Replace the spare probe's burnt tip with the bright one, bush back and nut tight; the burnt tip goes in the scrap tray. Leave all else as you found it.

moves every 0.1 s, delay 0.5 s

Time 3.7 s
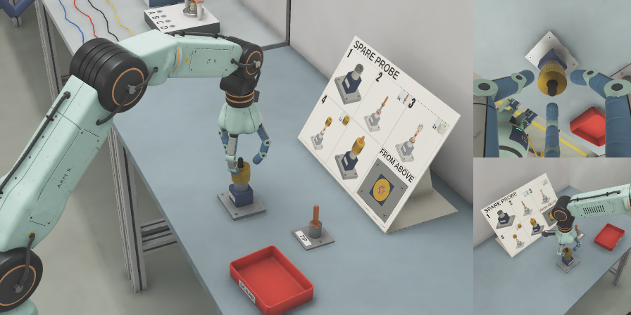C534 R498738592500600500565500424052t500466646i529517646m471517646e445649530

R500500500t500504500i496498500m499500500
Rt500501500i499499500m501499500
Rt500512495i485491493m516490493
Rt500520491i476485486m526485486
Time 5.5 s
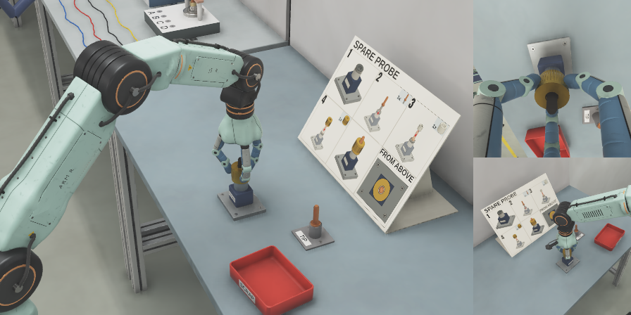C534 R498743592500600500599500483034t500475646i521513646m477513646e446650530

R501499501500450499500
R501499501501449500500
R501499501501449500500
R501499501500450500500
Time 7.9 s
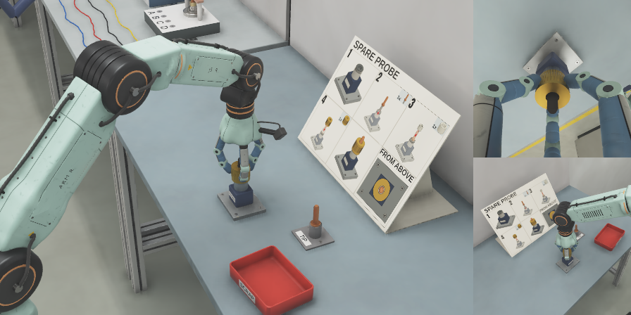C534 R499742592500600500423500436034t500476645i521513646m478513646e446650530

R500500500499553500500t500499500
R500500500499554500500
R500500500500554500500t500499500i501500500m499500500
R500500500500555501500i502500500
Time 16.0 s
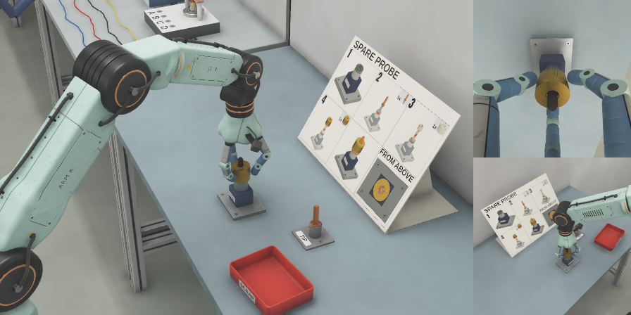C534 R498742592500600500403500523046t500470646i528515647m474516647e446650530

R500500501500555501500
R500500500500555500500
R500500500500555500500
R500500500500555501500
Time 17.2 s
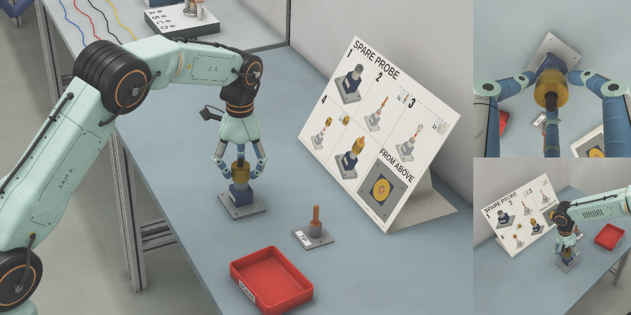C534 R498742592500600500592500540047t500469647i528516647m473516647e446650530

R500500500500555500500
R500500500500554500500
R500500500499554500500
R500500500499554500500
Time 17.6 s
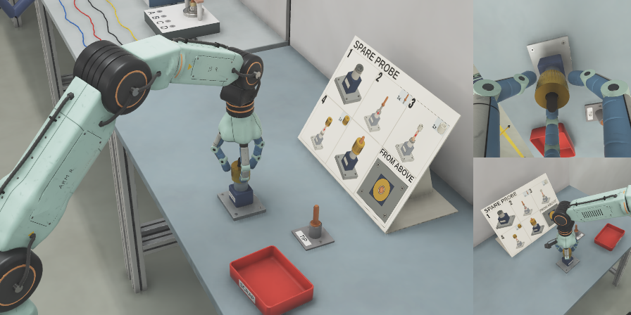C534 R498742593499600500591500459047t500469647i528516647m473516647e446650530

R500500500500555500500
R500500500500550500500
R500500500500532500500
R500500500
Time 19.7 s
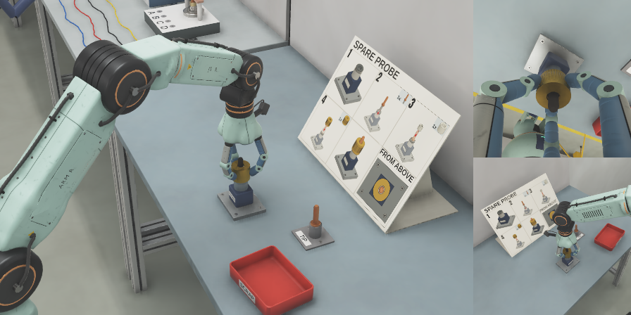C534 R498742592500600500550500413034t500477646i522514646m478512646e446650530

R501499501500445500500i467478476
R501499501501445500500
R501498502501445499500
R500499502501444499500
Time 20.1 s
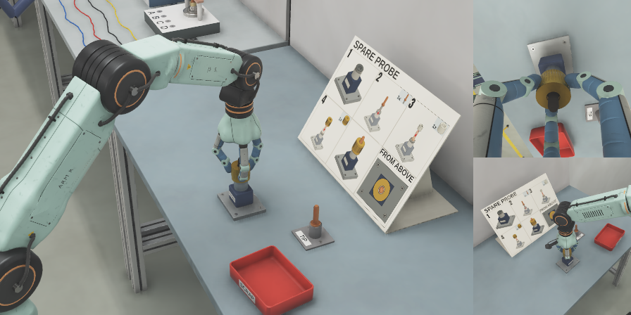C534 R498742592500600500598500480034t500476646i522514646m478512646e446650530

R500499502501445500500
R500499502500446500500
R500499502500446500500m534485477
R499499502501446500500
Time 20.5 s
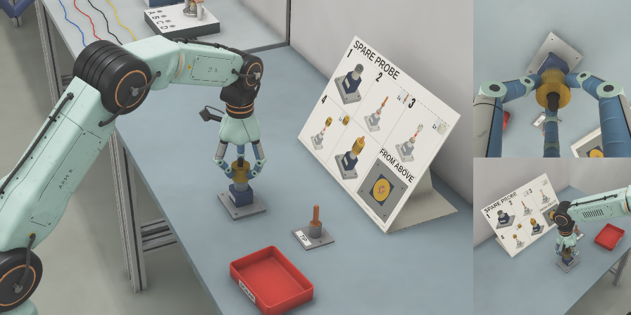C534 R498742592500600500582501558034t500476646i522513646m478512646e446650530

R499499502501446500500
R499498502501446500500
R498498501500446500500
R498499501500446499500
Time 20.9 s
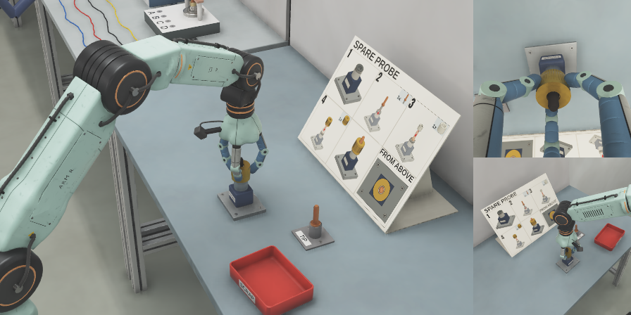C534 R498742592500600500511500599034t500476646i523513646m478512646e446650530

R498499501501445500500
R498498500501445500500
R498498500501445500500
R498499500500446500500
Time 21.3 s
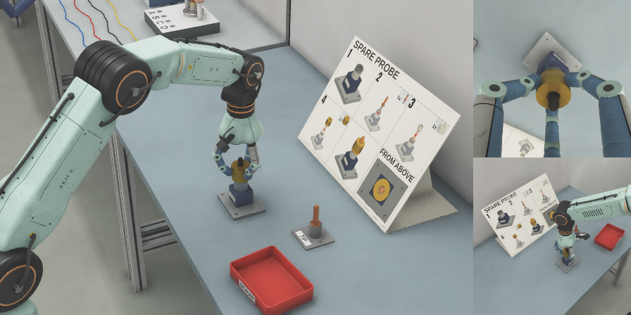C534 R499742592500600500433500575034t500476646i523513646m479512646e446650530

R499499500500449500500
R499498500500469500500
R499499499500489500500
hold
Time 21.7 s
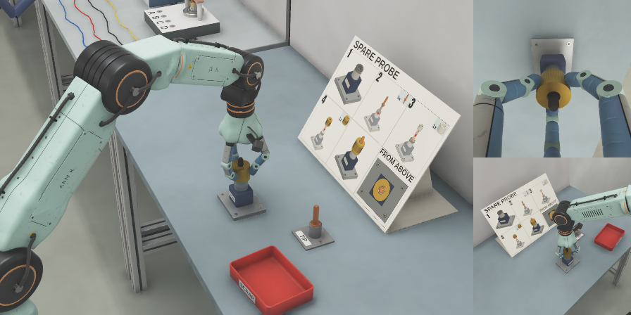C534 R499742592500600500400500501034t500476646i523513646m479512646e446650530

hold
Rt500521490i473484484m526488485
R499499499500502500500t500507497i490494496m510496496
R499499499500504500500t500499500i501500500m499500500
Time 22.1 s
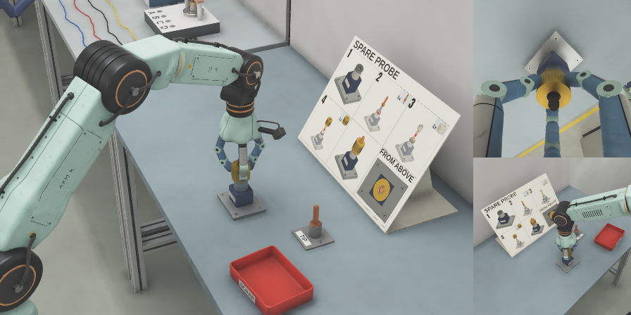C534 R498742593500600500421500438034t500476646i523513646m479513646e446650530

R500499499500508501500t500497500i502502500m497501500
R500499499500524501500t500496500i503503500m496502500
R500500500500541500500m497502500
R500500500500548500500
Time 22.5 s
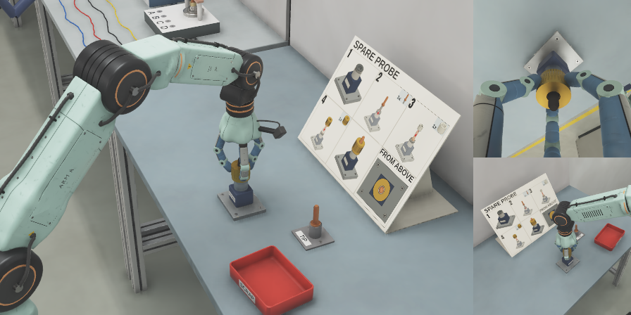C534 R498742593500600500423500437034t500476646i524513646m479513646e446650530

R500500500500549500500t500499500
R500500500500550500500t500498500m499501500
R500500500500549501500
R500500500500550501500m499500500
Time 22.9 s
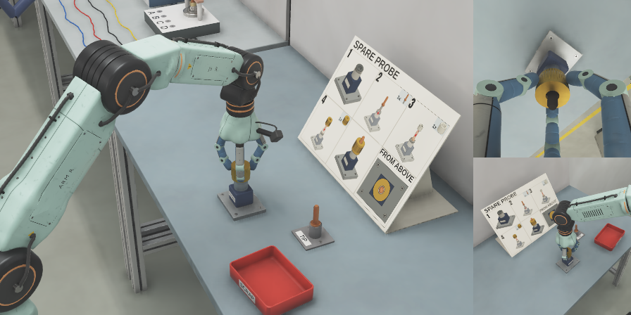C534 R498741592500600500408500460042t500472646i527514647m475514646e446650530

R500500500499549500500i500501500
R500500500499549500500
R500500500500550500500
R500500500500549500500
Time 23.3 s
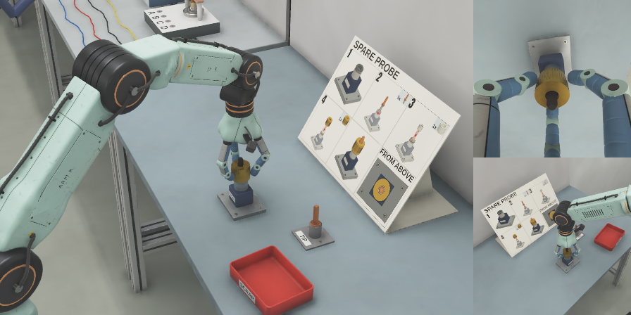C534 R498741592500600500406500533046t500470646i528515647m474516646e445650530

R500500500500550501500
R500500501500549501500
R500500500500550500500
R500500500500549500500
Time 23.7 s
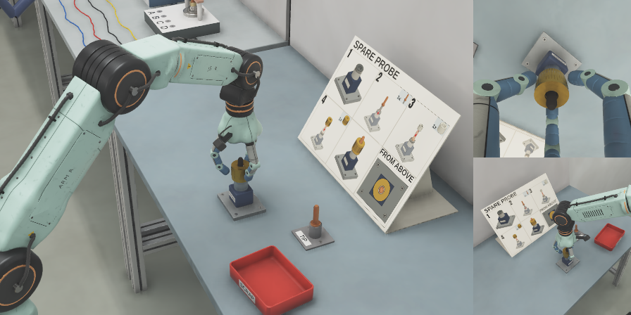C534 R498741592500600500454500589047t500469646i528516647m473515646e445650530

R500500500500549500500
R500500500500549501500
R500500500500548501500
R500500500500550500500
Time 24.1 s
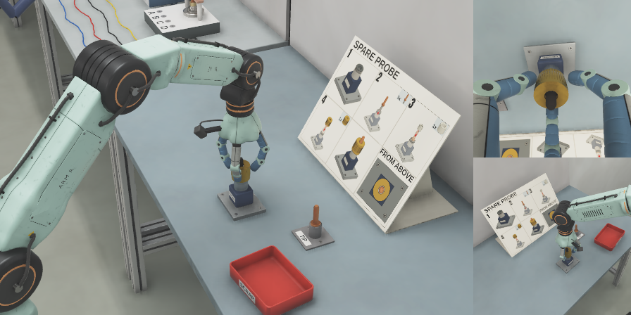C534 R498741592500600500528500596047t500469646i528516647m473515646e446650530

R500500500500546500500
R500500500500529500500
hold
hold
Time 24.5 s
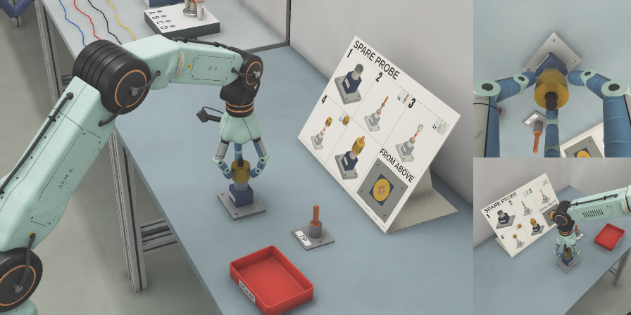C534 R498741592500600500586500551047t500469646i528516647m473515646e446650530

hold
R500499500500499500500t500504500i496497500m503498500
R500499499500498500500
R500500499500497500500t500504500i496497500m503498500
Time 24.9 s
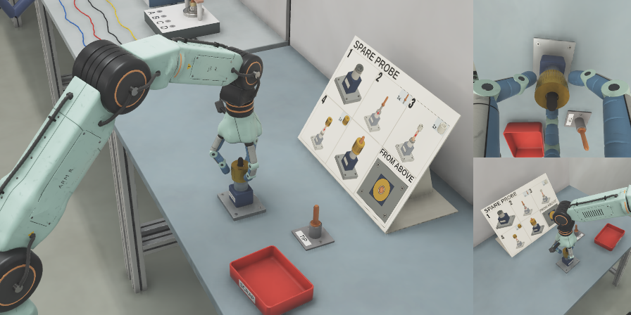C534 R498742592500600500600500500047t500469646i528516647m473515646e446650530

R500500500500493500500t500504500i495498500m504498500
R500500500500476500500t500504500i495498500
R500500500500459500500t500504498i493496497m506497498
R500499500500453500500t500515493i481487489m520489490
R500499500500451500500t500525487i470481479m531483480
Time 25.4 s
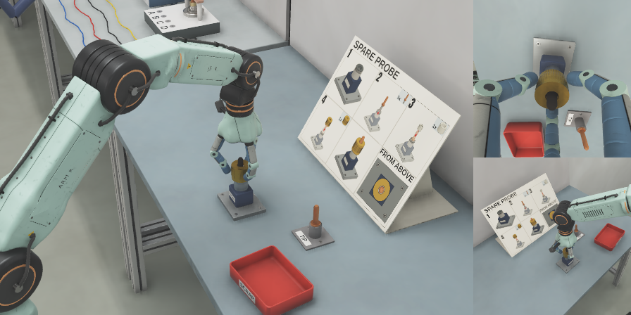C534 R498741592500600500600500501041t500472646i525514647m475514646e445650530

R500499500500451500500t500527486i468479477m534482477
R500498500500451499500
R500498500501450499500m533483478
R500497500501451500500m533483479
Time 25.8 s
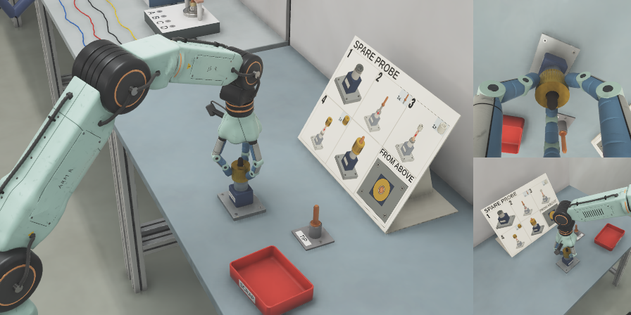C534 R498741592500600500593500536037t500474647i522514647m476513647e445650530

R500497500500451500500
R500497500500451499500
R500497500501450499500
R500497500501450500500
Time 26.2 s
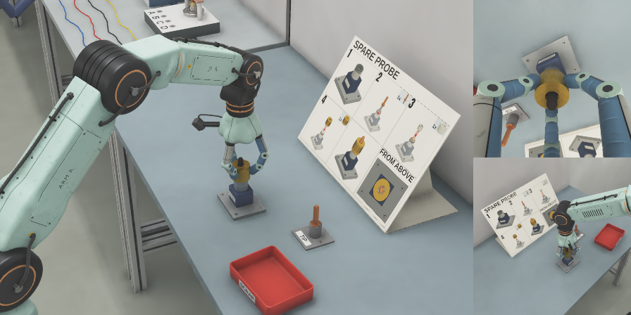C534 R498741592500600500544500590034t500475645i521513646m478512645e445650530

R500497501500450500500
R499497501500450499500
R499497500501450499500
R499497500501450500500
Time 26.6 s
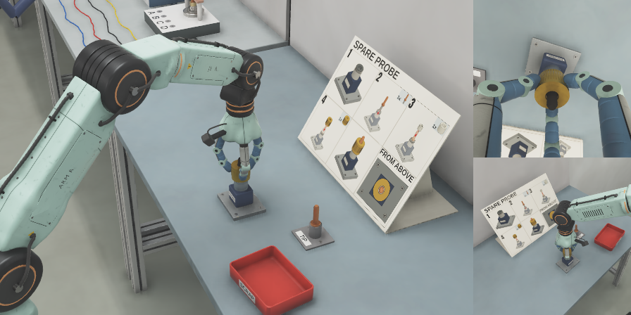C534 R498741592500600500471500596034t500475645i521512646m478512646e445650530

R500497500500452500500
R500499500500451500500
R500500500500450500500
R500500500500454500500
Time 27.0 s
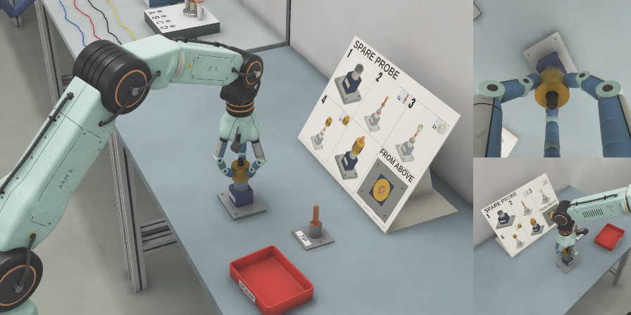C534 R498741592500600500413500549034t500475646i522512646m478512646e445650530

R500500500500471500500
hold
Rt500524488i470482480m529483481
Rt500518492i477486487m522487488
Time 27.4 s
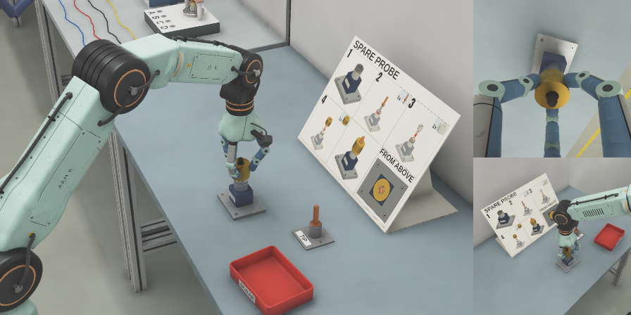C534 R498740592500600500403500476034t500475645i522512646m479513646e445650530

R500498500
R499490500t500516493i479487489m520488489
R499481500i480488490m519489490
R500473499t500515494i481488490
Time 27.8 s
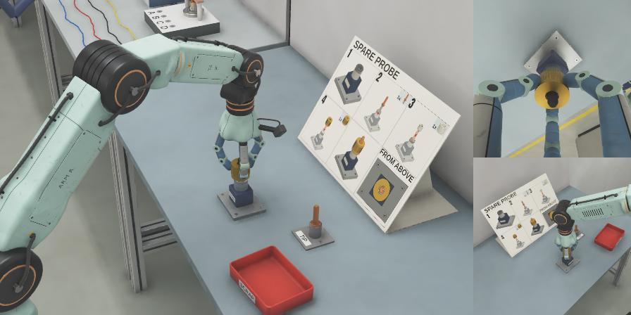C534 R498741592500600500423499437034t500475645i522512646m479513646e446650530

R500468498t500516493i480488489
R498469491500502500500t500518492i477487487m522487488
R497475480500504500500t500520491i475486486m524486487
R495491467500507500500t500521491i474485485m525486486
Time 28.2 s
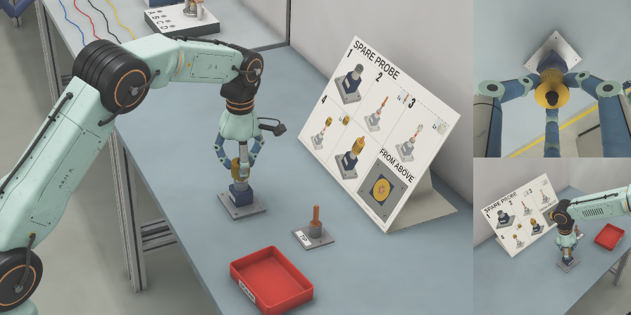C534 R498739592500600500422500437034t500475646i522512646m478512646e445649530

R494507458500510500500m524486486
R494517456500510500500t500520491i475485485
R494522457499509500500
R495530465499508500500
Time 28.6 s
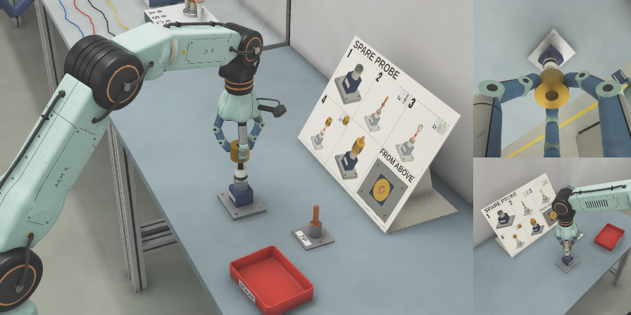C534 R498726591500600500422500438035t500474646i522512646m478512646e442645526

R496538473500507500500
R498544485
R499546494499501500500
R499542499
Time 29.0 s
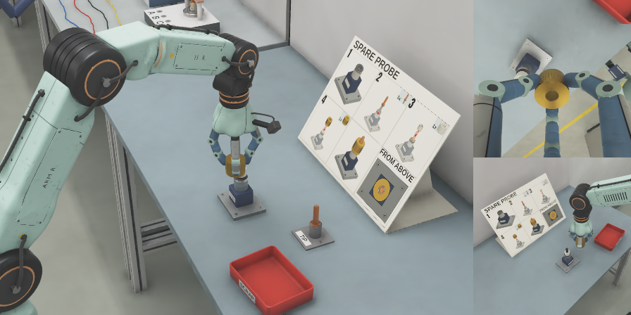C534 R495728574500600501414500449034t500475646i522512646m478512646e437637515

R500535500
R500524499
R500513499
R500505500
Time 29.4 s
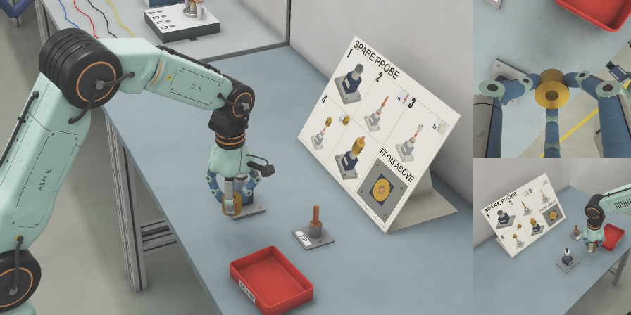C534 R493744562500600501410500457034t500475646i522512646m478512646e438637512

hold
hold
R500501500500501500500t500510496i487492494m513492494
R500501500500502500500t500499500i499500500m501500500
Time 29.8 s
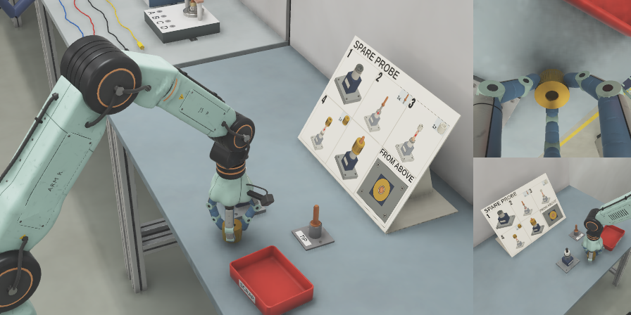C534 R493760561500600500410500457034t500475646i522512646m478512646e444642517

Rt500498500i502501500m498501500
Rt500496500i503502500m497502500
Rt500496500i503502500m496502500
R500500500
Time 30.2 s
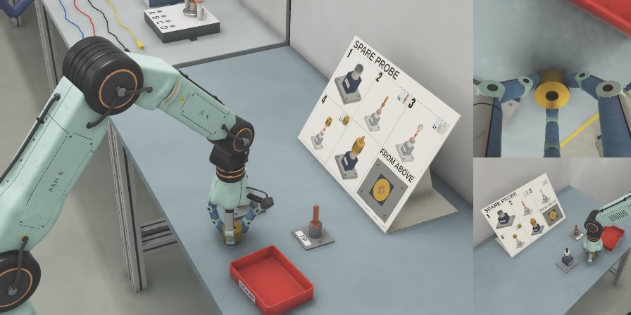C534 R493761561500600500410500457034t500475646i522512646m478513646e445642517

Ri503502500
R500497500t500498500m498501500
R500490500i502502500
R500480500
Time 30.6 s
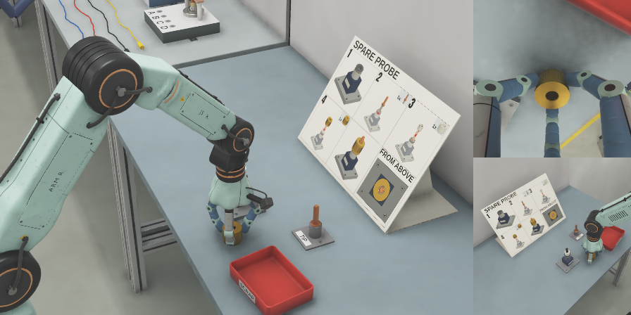C534 R493761561500600500409500458040t500472646i524513646m476514646e445642517

R500467500
R500456502
R501452508500499501500
R502453515500498501500
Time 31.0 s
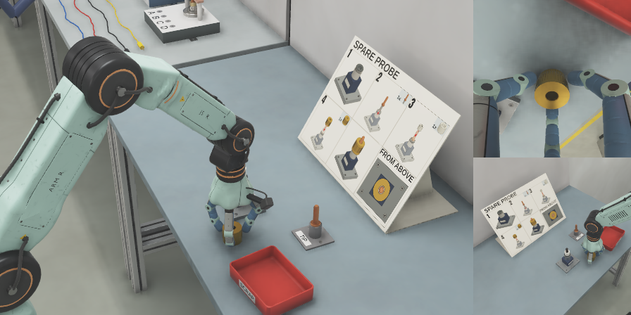C534 R493761561500600500409500458047t500469646i528515646m473516646e444642517

R504461527500496500500
R506470537500495500500
R507479544500494501500
R507486547500494501500
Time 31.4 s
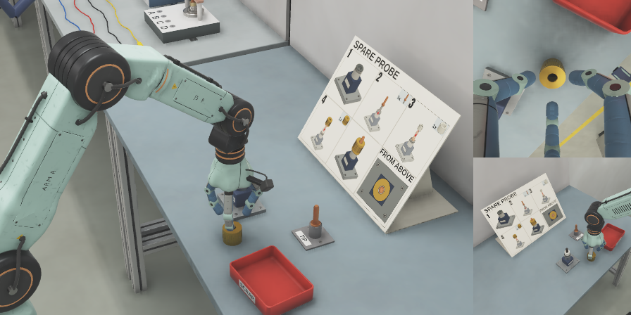C534 R493747562501600500409500459049t500468646i529516646m472516646e439637513

R506499543500495500500
R505511534500495500500
R503518520
R501519506
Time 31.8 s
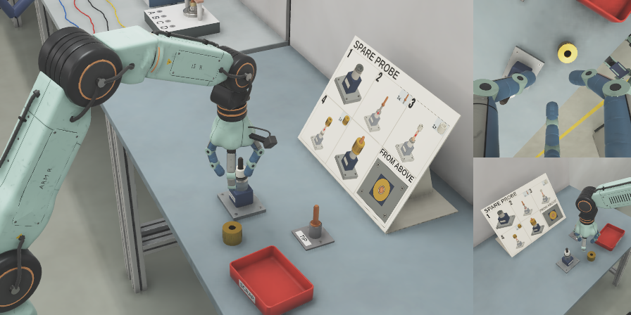C534 R495729573500600500411500454049t500467646i529516646m472516646e437637515

R500513500
hold
hold
hold
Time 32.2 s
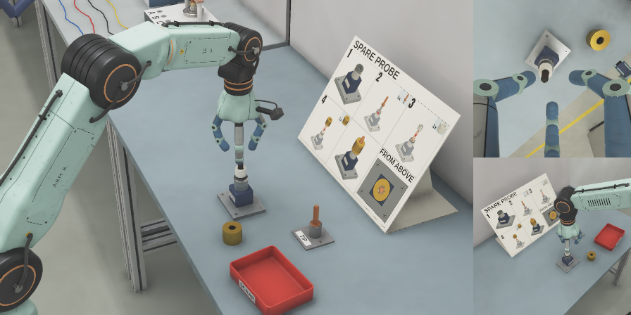C534 R498728591499600499415499447049t500467646i529516646m472516646e443646527

R500507500t500503500i496498500m503498500
R500513500
R500516500t500503500i496498500
R500516500t500503500i496498500m503498500
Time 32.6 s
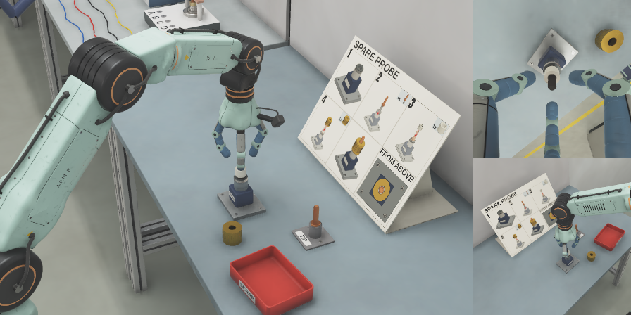C534 R498733592499600500416499446049t500467646i529516646m472516646e444648529

R500511500t500503501i496498501m503498501
R500506500t500503501i496498501m503498501
R500503500t500504500i496497500m504498500
Rt500505500i495497500m505497500
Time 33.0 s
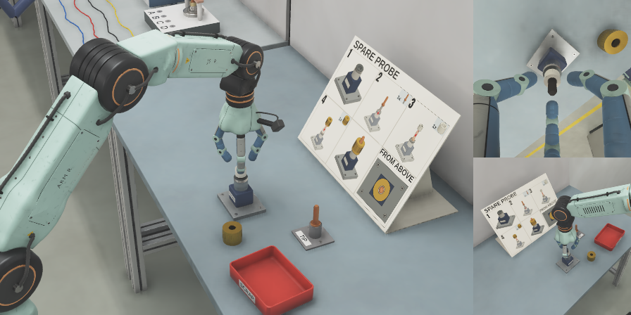C534 R498737592499600500416499446044t500470646i526515646m474515646e445649529

Rt500505500i495497500m505497500
Rt500505500i495497500m505497500
Rt500505500i494497499m505497500
Rt500505500i494497499m505497500
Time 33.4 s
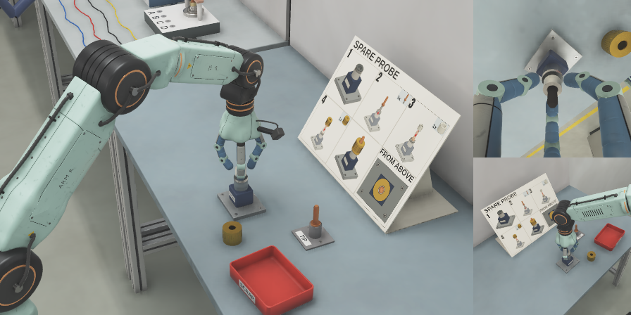C534 R498741592499600500416499446036t500474647i522513647m477513647e446650530

Rt500501500i498499499m501499500
Rt500505497i492495496m507496496
R500500500t500510495i486491492m513493492
Rt500511494i485491491m515492491
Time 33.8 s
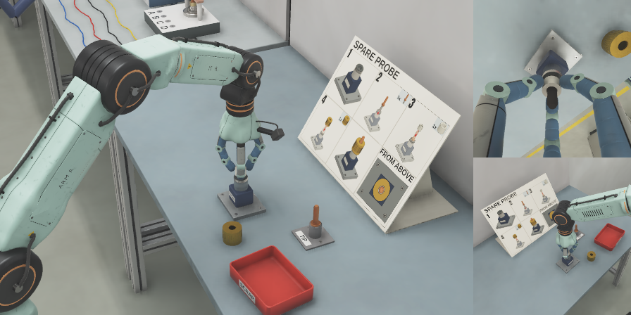C534 R498741592499600500416499446023t500480647i517510647m483510647e446650530

R500499500t500509496i488492493m511494494
R500497500
R500490500
R500483500
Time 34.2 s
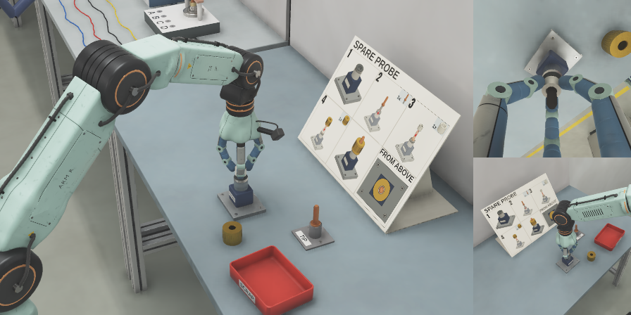C534 R498741592500600500416499446020t500481647i515509647m484509647e446650530

R500477500
R499472501
R495472507500498500500
R491476515500497500500
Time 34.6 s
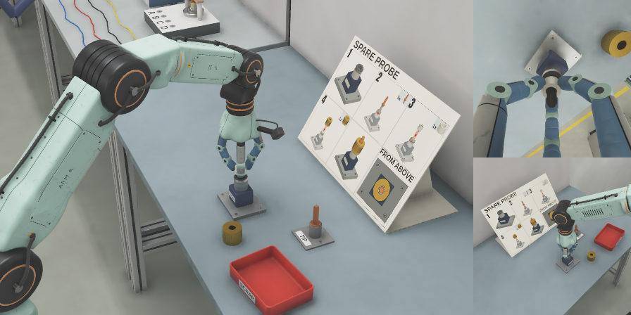C534 R498740592499600500416499446019t500481646i515508647m485508646e445650530

R484491527500494500500
R478508537500492500500
R476518540500492500500
R476523538500492500500
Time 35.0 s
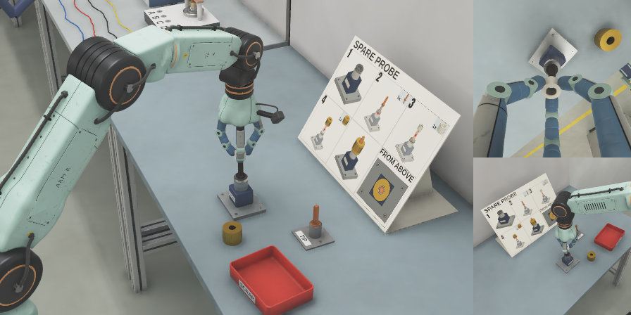C534 R498729593500600500416500446019t500481646i515508647m485508646e444648529

R480531532501493500500
R486538524501495500500
R492546514t500510496i487492493m513494494
R497548505500499500500t500511495i485491492m514493493
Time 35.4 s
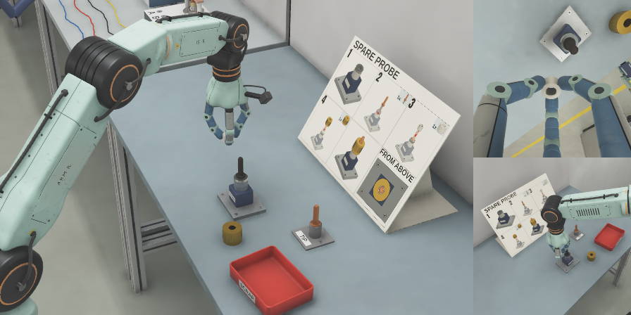C534 R490727606500600500421500438019t500481646i515508647m485508646e442650534

R499544501t500513494i484490490m516492491
R500536500
R501525499
R501514499t500510495i487491492m513493493
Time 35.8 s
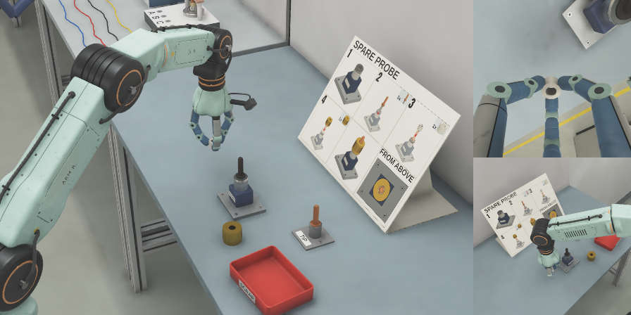C534 R482742619500600500428500431019t500481646i515508647m485508646e441658545

R500507500t500509497i489492495m511495495
hold
Rt500509496i488492493m512494494
Rt500511495i486491492m513493493
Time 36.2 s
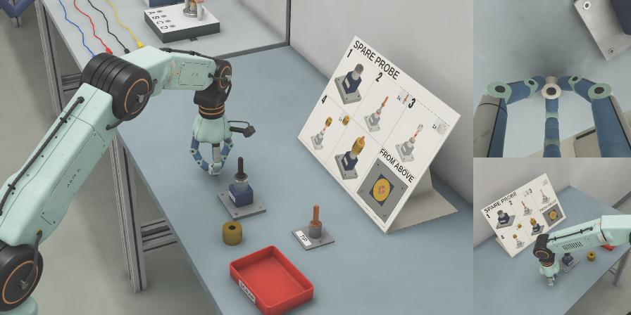C534 R482760619500600499428499431019t500482646i514508646m485508646e443665549

Rt500509496i489493494m511494495
R500500500500501500500t500503499i496497498m504498498
R500500500500502500500t500499500i501501500m499501500
Rt500497500i503502500m497502500
Rt500495500i504502500m496502500
hold
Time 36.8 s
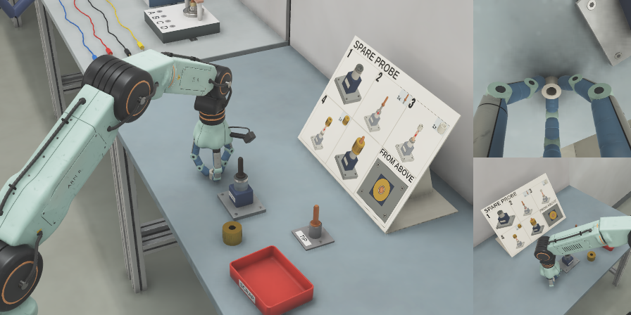C534 R482763619500600500428500431019t500482646i515508647m485508646e444666550

Rt500498500i504502500
Rm498501500
R500498500
R500490500
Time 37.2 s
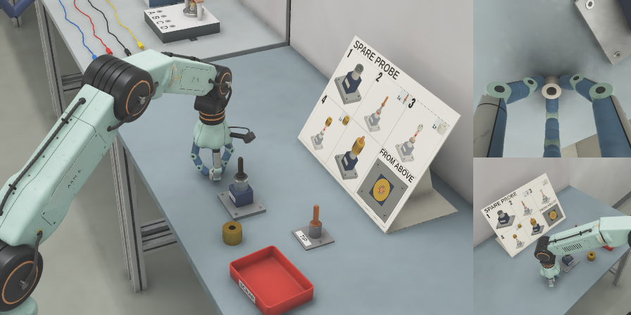C534 R482763619500600500427500432023t500480646i516510647m483510646e444666550

R500480500
R500467500
R500456499
R502452495500501500500
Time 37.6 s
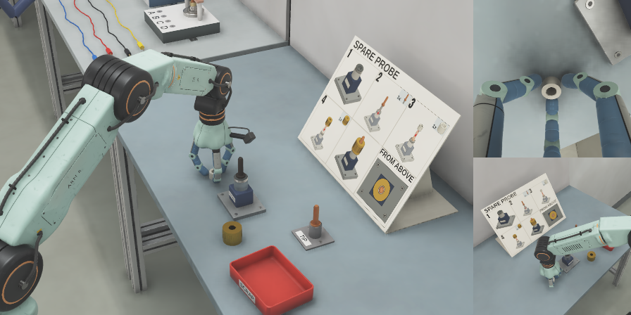C534 R482763619500600500427500432031t500476646i520512647m480511646e444666550

R506452490500502500500
R513459480500504500500
R519465470500506500500
R522475463500507501500
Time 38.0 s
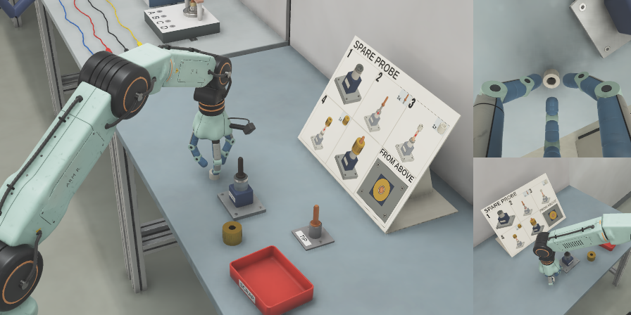C534 R482754619500600500427500432032t500476646i521512647m479512646e442663548

R524483460499507501500
R524493461499507500500
R521503467499507500500
R512512481
